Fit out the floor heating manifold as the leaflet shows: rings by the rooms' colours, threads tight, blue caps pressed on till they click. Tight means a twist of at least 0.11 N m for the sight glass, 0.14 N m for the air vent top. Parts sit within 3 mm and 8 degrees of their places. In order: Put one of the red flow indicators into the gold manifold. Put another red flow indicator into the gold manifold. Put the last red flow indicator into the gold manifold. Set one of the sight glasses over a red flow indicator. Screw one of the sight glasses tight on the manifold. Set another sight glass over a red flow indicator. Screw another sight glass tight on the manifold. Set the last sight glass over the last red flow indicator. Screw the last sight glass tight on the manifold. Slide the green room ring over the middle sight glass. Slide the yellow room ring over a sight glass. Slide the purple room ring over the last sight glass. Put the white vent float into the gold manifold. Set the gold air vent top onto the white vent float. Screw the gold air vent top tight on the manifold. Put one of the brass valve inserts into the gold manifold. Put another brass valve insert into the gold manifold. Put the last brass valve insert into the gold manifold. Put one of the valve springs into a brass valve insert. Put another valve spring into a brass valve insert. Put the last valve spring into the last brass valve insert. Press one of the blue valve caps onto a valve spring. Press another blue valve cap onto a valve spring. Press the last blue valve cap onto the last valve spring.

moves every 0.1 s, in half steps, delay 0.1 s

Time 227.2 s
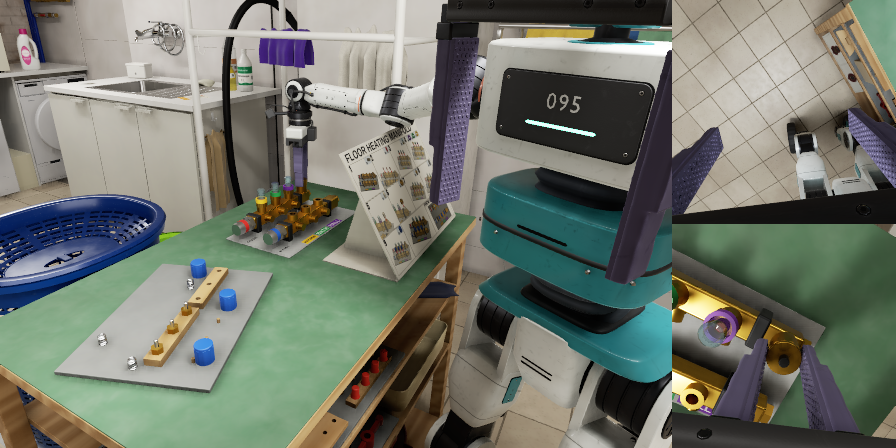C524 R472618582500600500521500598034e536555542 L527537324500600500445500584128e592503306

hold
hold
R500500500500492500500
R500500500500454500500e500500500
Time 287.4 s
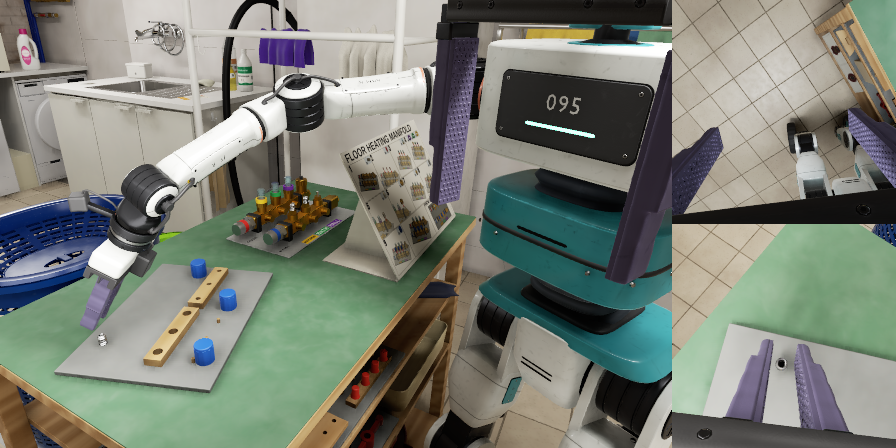C524 R395622416450587503506500600023e481539463 L527537324500600500445500584128e592503306

R503546503
R500536500
R500520500
hold
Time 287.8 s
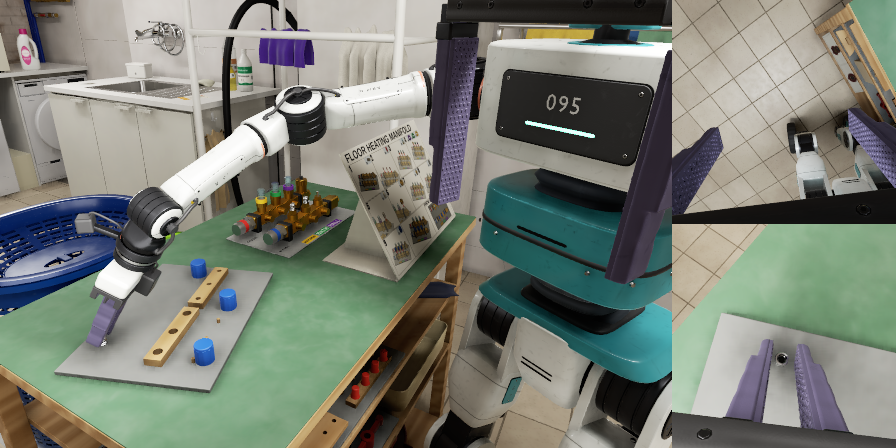C524 R396631417450587503506500600023e481544461 L527537324500600500445500584128e592503306

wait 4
R501500498
hold
hold
hold
R500500500500500500486
hold
hold
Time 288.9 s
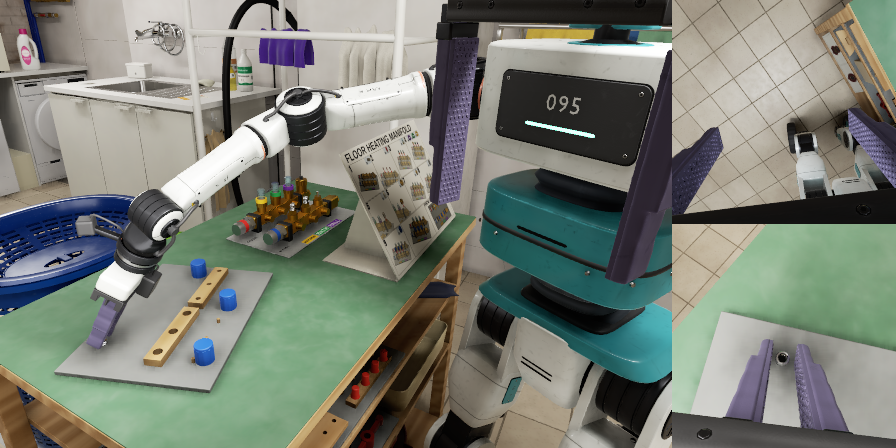C524 R396631417450587503506500600023e482545461 L527537324500600500445500584128e592503306

hold
hold
hold
R500488500500500500495
R500464500
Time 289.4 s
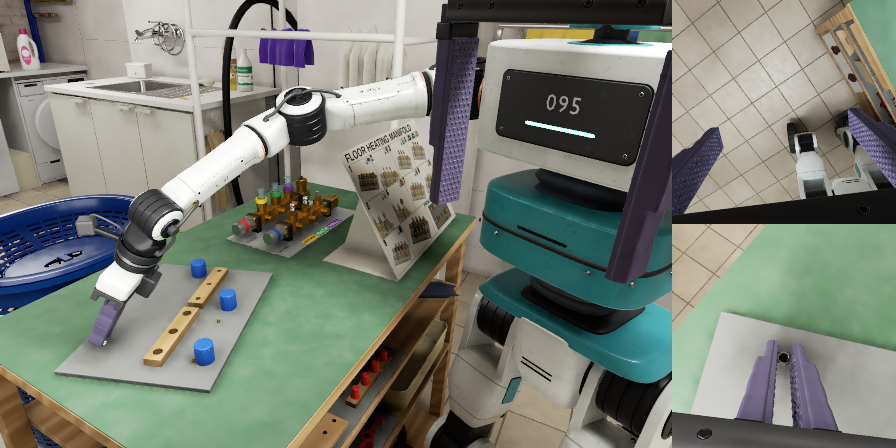C524 R396631417450587503506500600013e482545461 L527537324500600500445500584128e592503306

R506446513500504500500
R521438536500512500500
R533446560501522498500e495444564
R545462579501528498500
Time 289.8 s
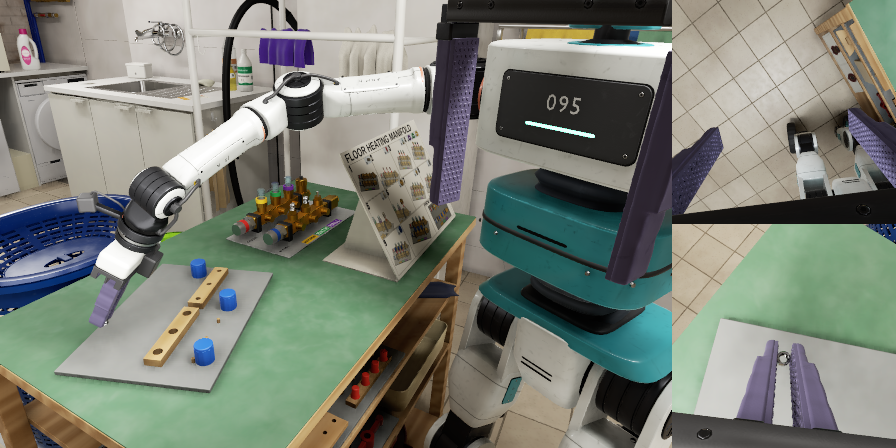C524 R398621420450586505510500599013e480537468 L527537324500600500445500584128e592503306

R553476591501532498500
R554484593501536498500
R554488593501536498500
R556488594501536498500
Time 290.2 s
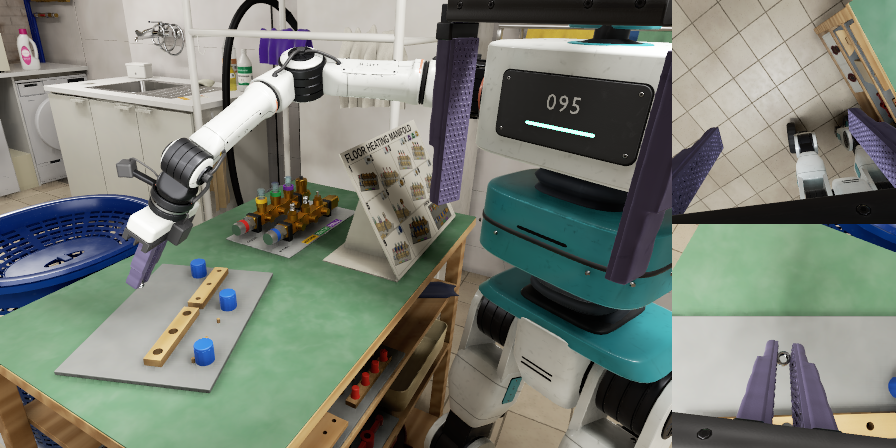C524 R409614438452586516533501594013e482529485 L527537324500600500445500584128e592503306

R556490594501536498500
R556492594501536498500
R556492596503534499500
R557492597503534499500
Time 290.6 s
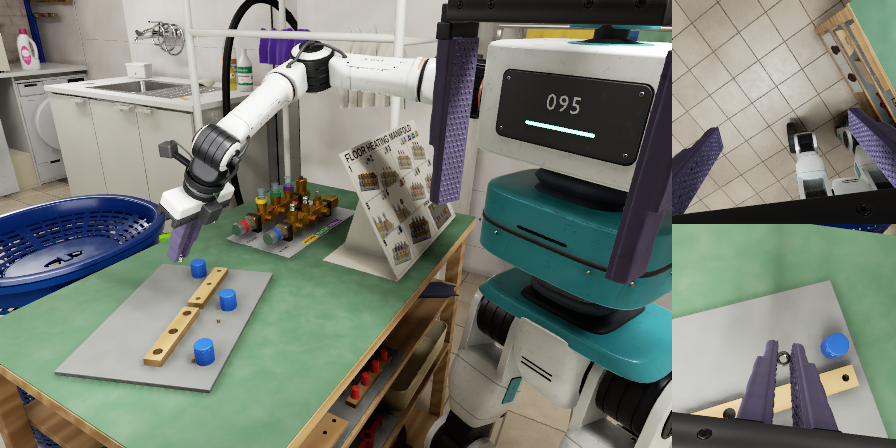C524 R421611459459587528557501582013e486528500 L527537324500600500445500584128e592503306

R558494595501536498500
R557494592501536498500e537502561
R557494592501536498500e537504555
R559494593503536499500
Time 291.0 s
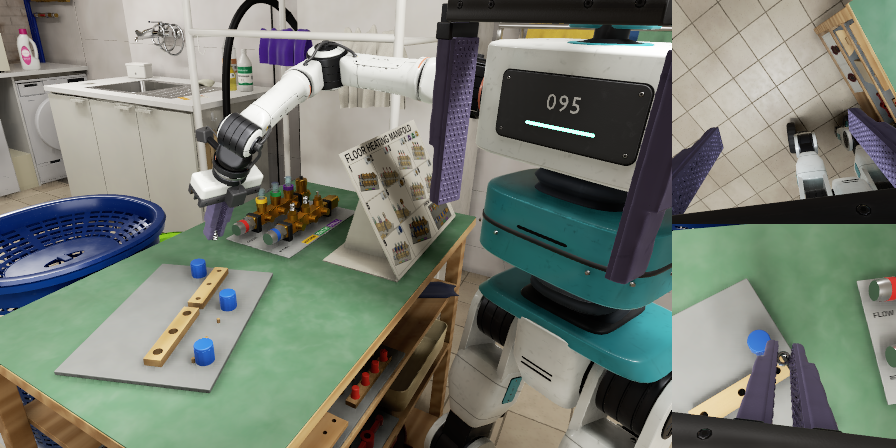C524 R434610479467587537576501565013e494528515 L527537324500600500445500584128e592503306

R559496593503536499500
R557494592500534500500
R558496590500534500500
R558496590503534499500
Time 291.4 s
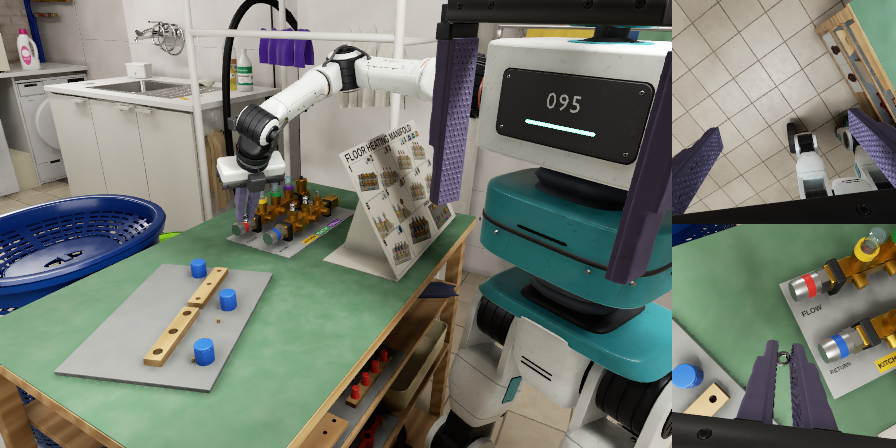C524 R447608499478587545590500543013e505532528 L527537324500600500445500584128e592503306

R558496590503534499500
R558496590501534498500
R558498590501536498500e568530536
R558498588502536501500e567528532
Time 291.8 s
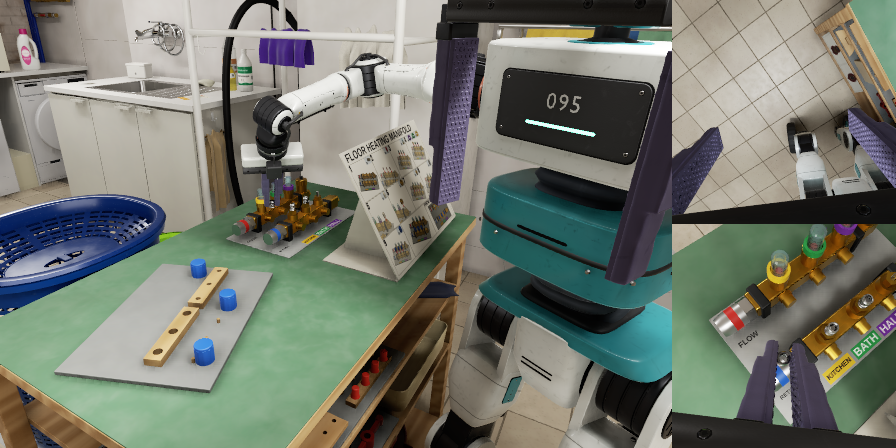C524 R461607519491587549598500518013e520537538 L527537324500600500445500584128e592503306

R559500587502534501500e565516527
R560500589501534498500e564502524
R558500588501534498500e557490519
R557502586503534499500e552480515
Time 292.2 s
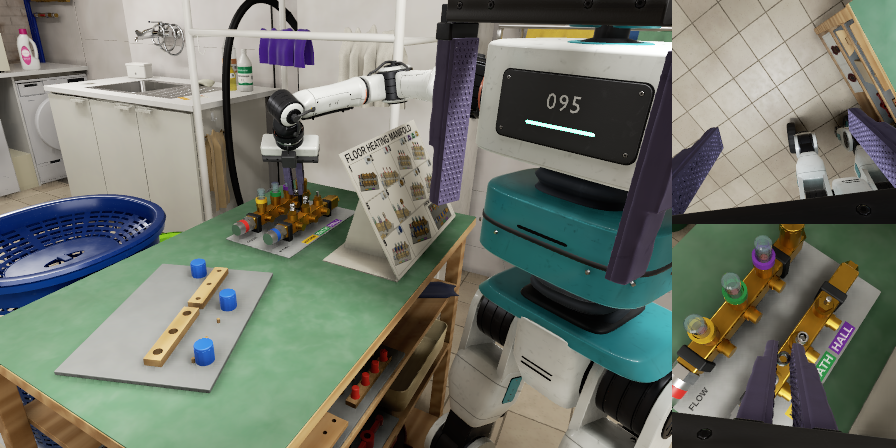C524 R474607539504587549600500491013e535541544 L527537324500600500445500584128e592503306

R549506574502528501500e543482512 Le498502499
R536510557502522501500e531492508
R523510534500514500500
R508504514
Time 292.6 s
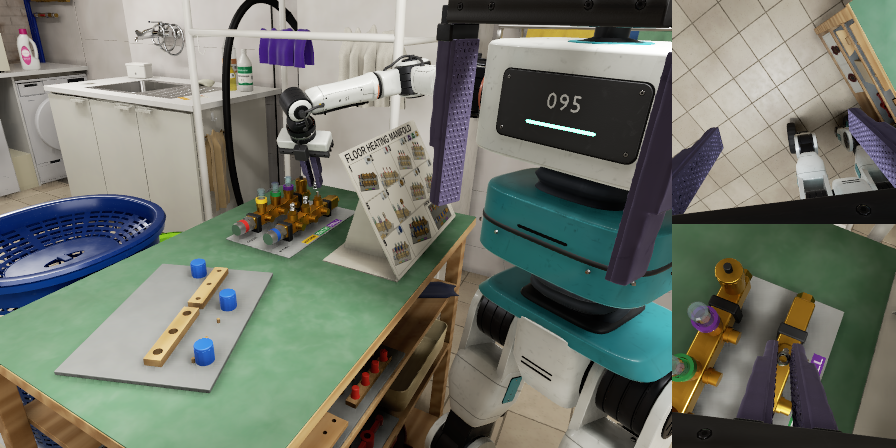C524 R485609555515587548595500469013e545538547 L527538324500600500445500584128e592503306

hold
hold
hold
hold
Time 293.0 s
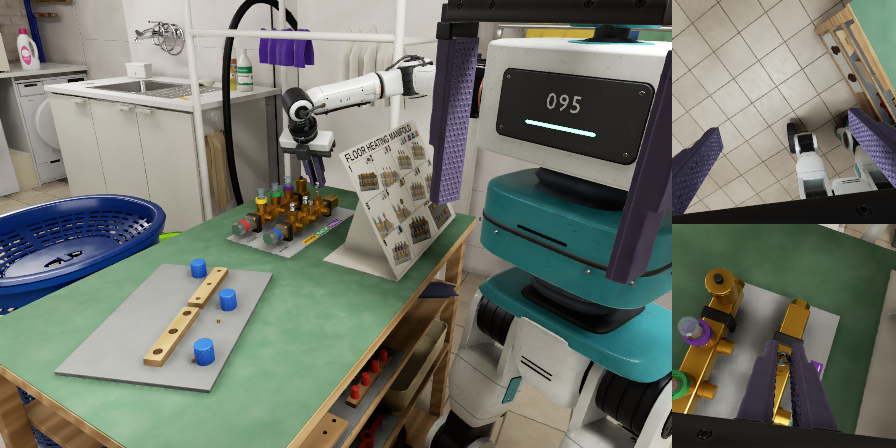C524 R486609557517587547594500467013e546538547 L527537324500600500445500584128e592503306

R501508498
R501516498
R501520498
R500520500
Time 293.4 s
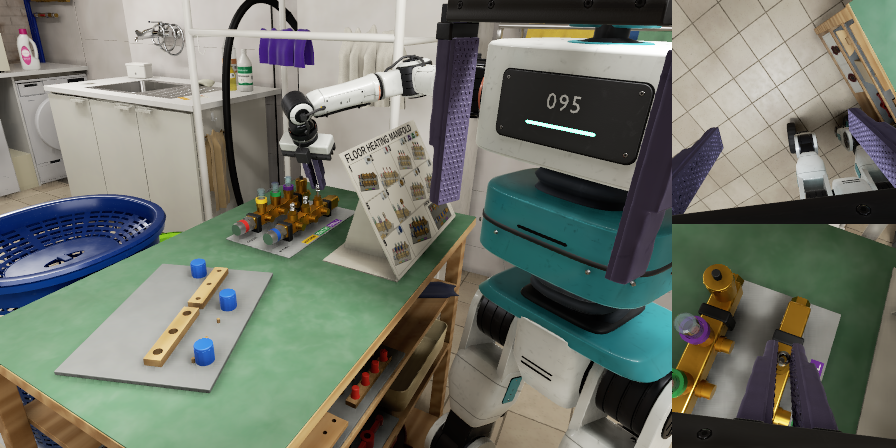C524 R486612557517587547594500467013e545538547 L527537324500600500445500584128e592503306

R500518500
R498516499
hold
R500502500
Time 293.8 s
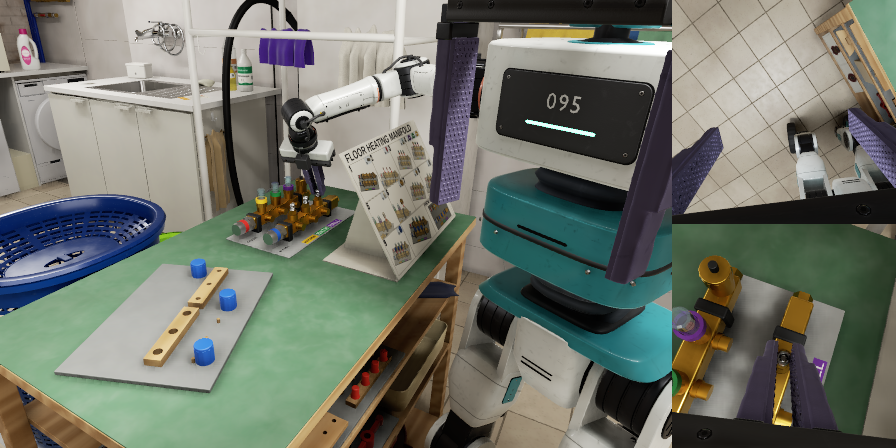C524 R486615557517587547594500467013e544538547 L527537324500600500445500584128e592503306

hold
hold
R500502500500500500529
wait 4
R500500500
